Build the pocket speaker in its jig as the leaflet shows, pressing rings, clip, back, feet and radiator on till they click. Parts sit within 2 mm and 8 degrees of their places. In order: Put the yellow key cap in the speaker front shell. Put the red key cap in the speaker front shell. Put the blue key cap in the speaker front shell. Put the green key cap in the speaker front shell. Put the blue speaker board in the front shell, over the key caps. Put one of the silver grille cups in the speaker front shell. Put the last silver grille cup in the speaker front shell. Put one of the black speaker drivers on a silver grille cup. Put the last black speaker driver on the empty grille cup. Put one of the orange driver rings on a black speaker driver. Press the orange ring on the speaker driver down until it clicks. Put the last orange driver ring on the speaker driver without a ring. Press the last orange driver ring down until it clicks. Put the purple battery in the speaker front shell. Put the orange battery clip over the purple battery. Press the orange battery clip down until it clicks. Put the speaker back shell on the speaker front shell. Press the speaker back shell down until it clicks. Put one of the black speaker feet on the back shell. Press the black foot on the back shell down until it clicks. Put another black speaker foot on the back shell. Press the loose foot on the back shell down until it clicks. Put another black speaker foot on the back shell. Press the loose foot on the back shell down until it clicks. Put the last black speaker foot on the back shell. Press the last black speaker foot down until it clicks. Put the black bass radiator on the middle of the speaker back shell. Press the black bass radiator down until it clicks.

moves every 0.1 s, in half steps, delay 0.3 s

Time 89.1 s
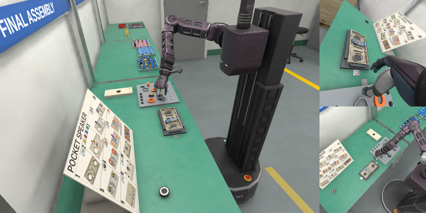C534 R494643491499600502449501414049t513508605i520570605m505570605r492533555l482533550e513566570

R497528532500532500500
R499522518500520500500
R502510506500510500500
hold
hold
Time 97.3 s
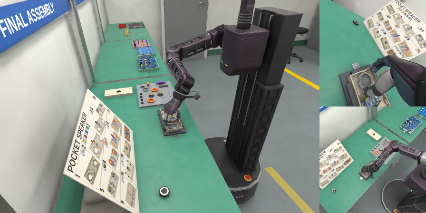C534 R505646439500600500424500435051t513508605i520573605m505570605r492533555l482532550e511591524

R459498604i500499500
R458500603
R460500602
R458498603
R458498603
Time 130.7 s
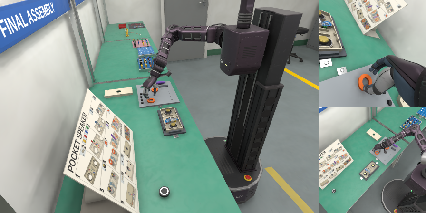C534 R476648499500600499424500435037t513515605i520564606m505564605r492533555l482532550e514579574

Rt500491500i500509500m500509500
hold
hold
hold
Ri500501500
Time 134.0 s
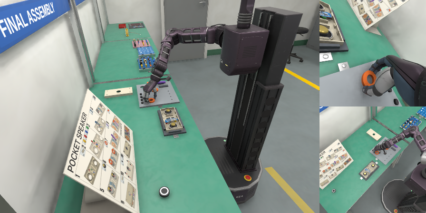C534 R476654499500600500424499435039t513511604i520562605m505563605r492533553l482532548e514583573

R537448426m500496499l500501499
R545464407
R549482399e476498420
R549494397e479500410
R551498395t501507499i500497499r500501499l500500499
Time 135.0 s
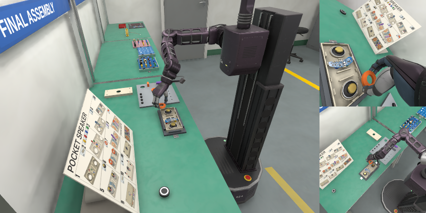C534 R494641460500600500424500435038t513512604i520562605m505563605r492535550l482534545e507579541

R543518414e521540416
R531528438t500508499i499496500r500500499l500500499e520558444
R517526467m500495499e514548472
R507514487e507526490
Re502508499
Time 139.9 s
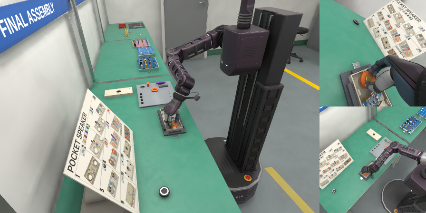C534 R506649437500600499424499435022t513522605i520557606m505557605r492534555l482533550e513597520

R500524500
R501528502e507526500
R500532500e510534503
R500534500i500501500e510532503
Rt500503500i500499500m500498500r500500499l500500499e508524501
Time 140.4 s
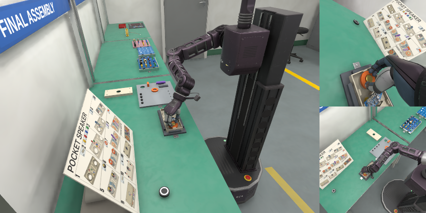C534 R506650437500600499424499435022t513522604i520557605m505557605r492534555l482533550e514599520

Rt501506500i500497500m500497500r500500497l501500498
hold
Rr500500498l501500498
R498532501t501505499r500500498
R498516501t501500500i500502500m500504500r500500499
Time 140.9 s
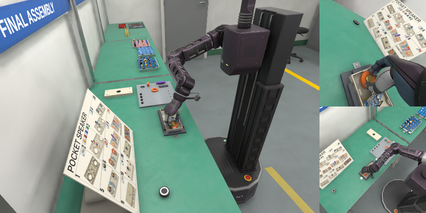C534 R506650437500600499424499435021t512523604i519558605m505556605r492534553l482533548e514601520

R498496504t500490501i500509501m500512501r500500502l500500501
R493472523t500483501i500514501m500517501r500500504l500500503e481462522
R487450548t500483500i500514500m500514500r500501503e470430543
R481454577t500490500r500500502e468426570
R478474595t500496500e477452591
R472490605
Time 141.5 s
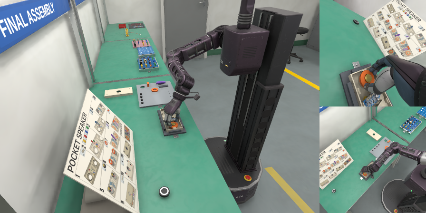C534 R505647440500600500424500435044t513512605i520569606m505569606r492534554l482533549e511594524

R472496605502500499500
R474500604i500499500
R474500604
R473500606
R473500606
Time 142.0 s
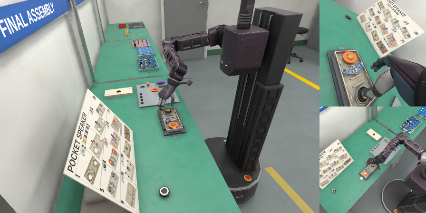C534 R498641464500600500424500435056t513505605i520574605m505573605r492534556l482533550e508588550

R474500604
R474500604
R472500602
R474500604
R474502604
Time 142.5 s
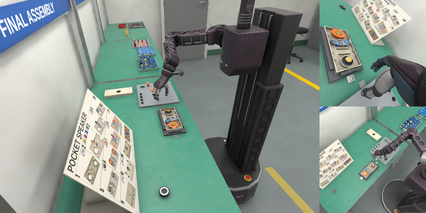C534 R491642491500600500424500435056t513505605i520573605m505573605r492534556l482533550e516586576

R474504604e552484568
R472510602e552486561
R475516595e549488553
R482528572
R489532544
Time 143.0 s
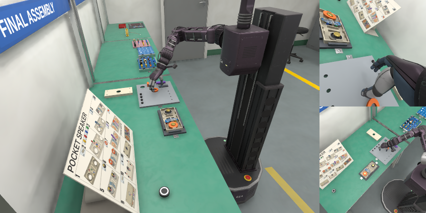C534 R484642518500600500424500435055t513505605i520573605m505573605r492534556l482533550e529583595

R495524519
R499510506
hold
hold
hold
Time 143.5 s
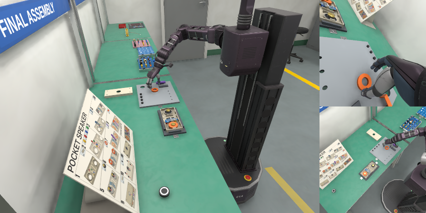C534 R480648532500600500424500435055t513505605i520573605m505573605r492534556l482533550e534584600

R503508498
R503518498
R502522499500502500500
R500520497
R500516497
R500512497
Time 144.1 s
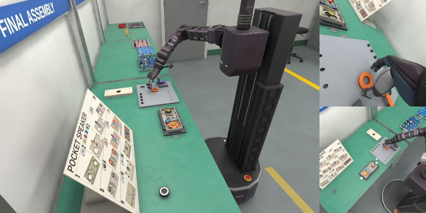C534 R481651532500600500424500435055t513505605i520573605m505573605r492534556l482533550e534585599

R502506499
R502504499
hold
hold
hold
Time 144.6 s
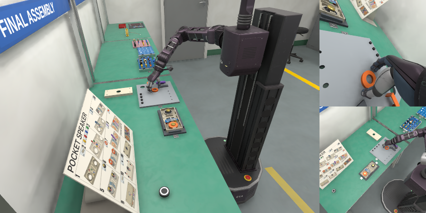C534 R481654532500600500424500436055t513505605i520573605m505573605r492534556l482533550e533586599

Rt500505500i500495500m500495500
hold
Ri500495500m500495500
Rt500504500i500495500m500495500
Rt500504500i500495500m500495500
Rt500504500i500495500m500495500
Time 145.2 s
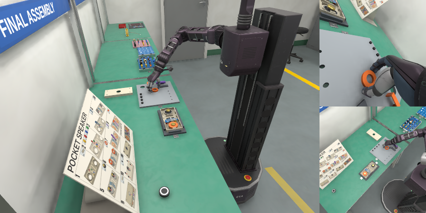C534 R481654532500600500424500436046t513509605i520568605m505569605r492534556l482533550e533586599

Rt500499500i501500500m500495500
Ri500501500m500495500
Rt500504500i500498500m500499500
Rt500511499i499495499m500499499r500500498l500500498
R503490498
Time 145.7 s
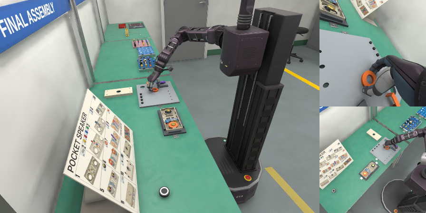C534 R481654532500600500424500436041t513510605i520565605m505562605r492534556l482533550e533586599

R504472495500498500500t500508499m500497499r500500497l500500498
R507454480500496500500i500496500m500496499l500500498
R515444451500494500500r500500498
R524450423500494500500r500500498l501501498
R530464404500492500500e456488456
R534482396500492500500r499501498
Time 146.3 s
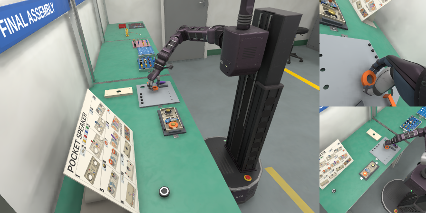C534 R482648529500600500425500434039t512512605i520564605m505563605r492534552l482533547e532584598

R534492393500492500500t501508499i499495499m500496499l500501499
R534498393500492500500r500501498
R534498393500492500500l500501499
R534500393500492500500
R534502393498494501500e461512409
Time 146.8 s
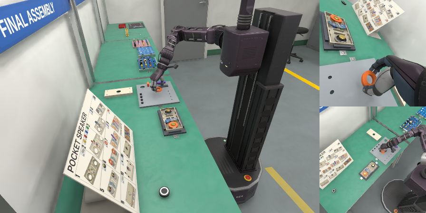C534 R489642505500600500429500429038t513512604i520563605m505563605r491535550l482534545e520584583

R534504393498494501500e465508406
R534510396500492500500
R530518411500492500500
R521528439
R513526465498496501500
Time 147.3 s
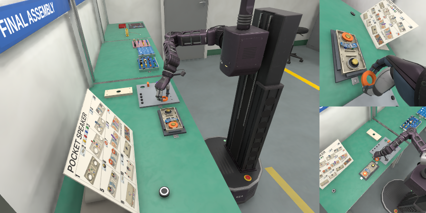C534 R497642478500600500434500425038t513512604i520563605m505563605r492535549l482535544e510587560

hold
hold
hold
R502506499
R502512499502500499500
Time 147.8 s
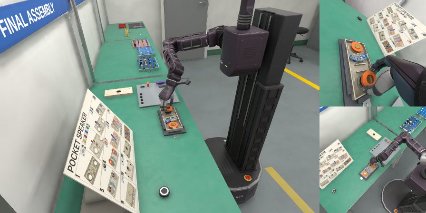C534 R500647466500600500437500423038t513512604i520563605m505563605r492535549l482535544e509592552

R502514496
R502512496
R502510499
R503508500
hold
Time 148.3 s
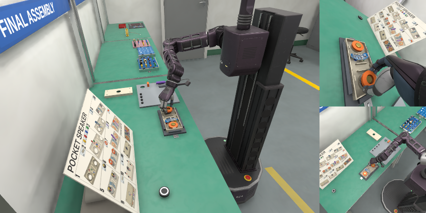C534 R500649466501600500437500423038t513512604i520563605m505563605r492535549l482535544e509593551

R502502499
hold
hold
hold
Rt500504500i500498500m500498500
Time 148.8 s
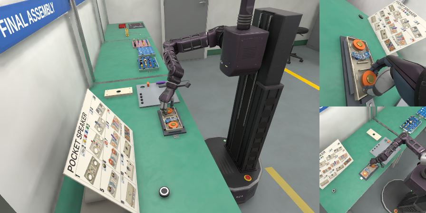C534 R500651466501600500437500423038t513512604i520563605m505563605r492535549l482535544e510594551

Rt500501500i500500501m500499500
Rt500498500i500502500m500502500
Rt500496500i500504500m500504500
hold
Rt500499500i500503500m500503500r500500501l500499501
Rm500502500r500499502l500498502
Rt500501500i500502500m500502500r500499502l500499502
R502494499m500502500
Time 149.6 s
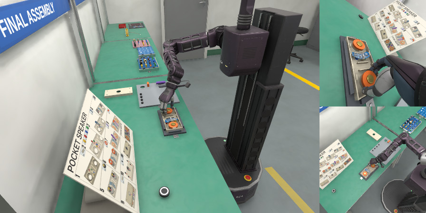C534 R501651466501600500437500423046t513508605i520567606m505567605r492535550l482534545e510594551

R502484499m500502500r500500501l500500501
R502480499r500500502l500500501
Rl500500501
Rr500500502l500500501
Rl500500501
Rr500500502l500500501
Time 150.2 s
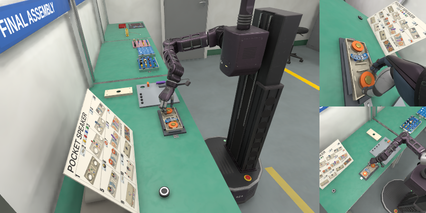C534 R500648466501600500437500423047t513509605i520569606m505569605r492534552l482533547e509592551

Rt500506500i500494500m500494500l501499502
Rt500502500i500499500m500498500
Rt500507499i500497499m500497499r499500500l501500500
Rt500504500i500494500m500495500r500500501l500500501
Rt500504500i500495500m500496500r500500501
Rt500503500i500495500m500496500
Rt500504500i500496500m500496500
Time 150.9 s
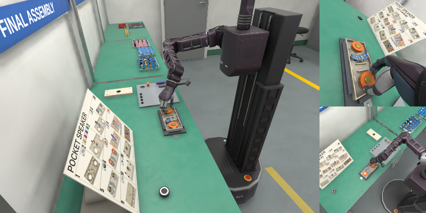C534 R500648467501600500437500423036t513515604i520564605m505564605r492534555l482533549e509592551

Rt500504500m500496500
Rt500501500i500499500m500500501
Rt500506499i500496499m500498499r500500498l500500498
Rt500501500i500498500m500499500r500500499l500500499
R500502500t500505499i500497499m500497499r500500499
R500506503t500499500i500502500m500500501r500500501l500500501
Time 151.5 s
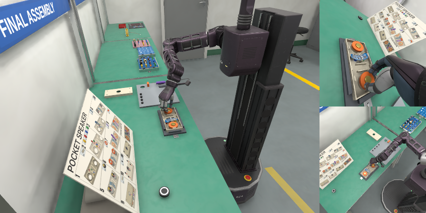C534 R500648466501600500437500423022t513522604i520556605m505558605r492534555l482533549e509592551

R501510502
R503512500
R502512499
R502518499t500499501
R502522499i500501501
R503526500t500501500i500500501m500499500
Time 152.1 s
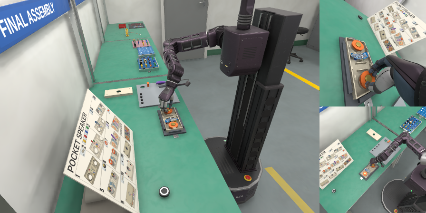C534 R500649467500600500437500423022t513522604i520557605m505557605r492534555l482533550e510593552

R503532500t500506499i500498500m500497500r500500498l500501498
R501536502l501500498
Rr500500497l501500498
Rt501504500l501500498
R500534500i500498500m500501500r500500498
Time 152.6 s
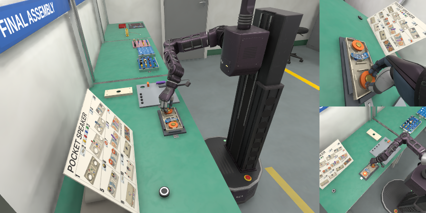C534 R500650467500600499437499423021t512522604i520557605m505555605r492534554l482533548e510594552

Rt501503500
Rt501502500i500499500r500501499l500501499
R500524500m500501500l500501500e500504497
R500506500t500500501i500501500m500503500r500500501l500500501
R498484514503496500500t500497501i500502501m500505501r500499503l500499502
R496460538501488502500t500496501i500503501l500499503
R494450565498480501500l500499502
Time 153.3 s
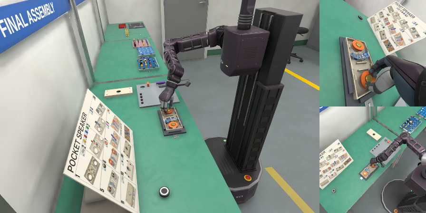C534 R500650467500600500437500423021t512523604i519557605m505556605r492534552l482534547e509593551

R494464590500474500500r499500502
R491482603500472500500l500500501
R489494610500472500500e541462602
R489498607502472499500e546464596
R489500607502472499500
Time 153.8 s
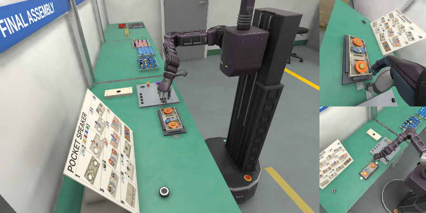C534 R498642484500600500451500413028t512519605i519560606m505560605r491533555l482532549e513585571

R489500607500470500500
R489500610500470500500
R489500610500470500500
R489500610503470500500
R489500607503470500500
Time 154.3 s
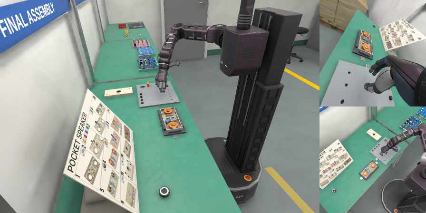C534 R495642512500600499474499404028t512519605i519560606m505560605r491533556l482533550e527579593

R490502606502470499500
R489504607500470500500
R488510605500470500500
R491518590500474500500e517502512
R495528562500480500500
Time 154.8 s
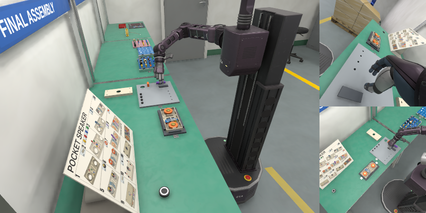C534 R492642540500600500499500400028t512519605i519560606m505560605r491533556l482533550e539582604

R497526535503486500500
R498514514
hold
hold
hold
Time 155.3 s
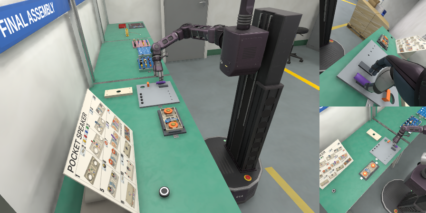C534 R491647555500600500514500401028t512519605i519560606m505560605r491533556l482533550e541583605

R502508499
R502518499500498500500
R502522499
R502520499
R502516499
R502512499
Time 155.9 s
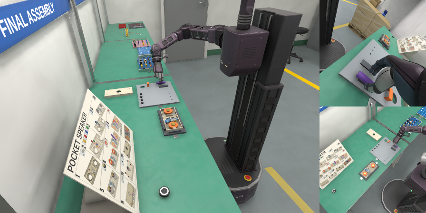C534 R491650555500600500515500401028t512519605i519560606m505560605r491533556l482533550e540584605

R502508499
hold
hold
R500500497
hold
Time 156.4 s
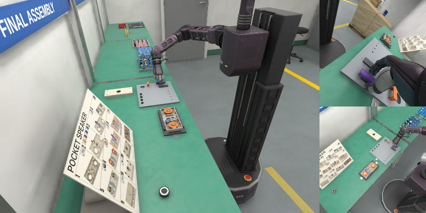C534 R491653555500600500515500401028t512519605i519560606m505560605r491533556l482533550e540585604

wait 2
Rt500506500i500493500m500495500
hold
Rt500506500i500493500m500494500
Rt500506500i500493500m500494500
Rt500505500i500493500m500497500
Rt501504499i500497499m500497499
Rt501509497i499495497m500496497r500501498l500500499
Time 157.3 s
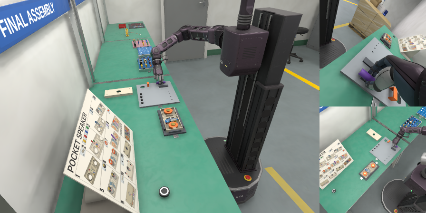C534 R491653555500600500515500401016t512525605i520553606m505554606r491533556l482533550e539585604

Rt502513495i499493496m500494496r500500497l501500498
R502490499i499493497m500493497
R502472496t502511497r500500498l501500498
R504454479t502511497r500500498l501500498
R508444451m500495498r500500498
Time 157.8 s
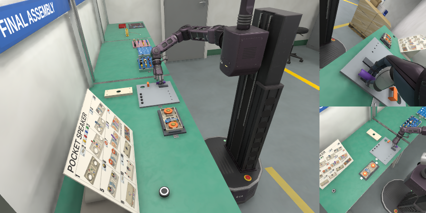C534 R491653555500600500515500401013t512527604i520552605m505553605r491534553l482533548e540585604

R510448421500498500500r500500498l500500498
R513464402e471484479
R514480393r500500498l500500498e461486469
R515492392
R514498391
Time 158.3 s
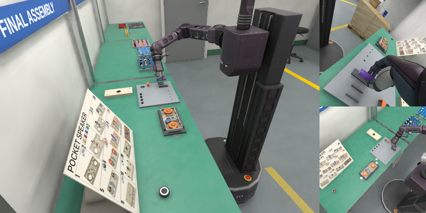C534 R492641542500600500516500401013t513526604i520551605m506552605r492533550l482533545e537581602

R514500391r500501498l500501499
R514500391
R516498389e449494433
R516498389e451486429
R514498391
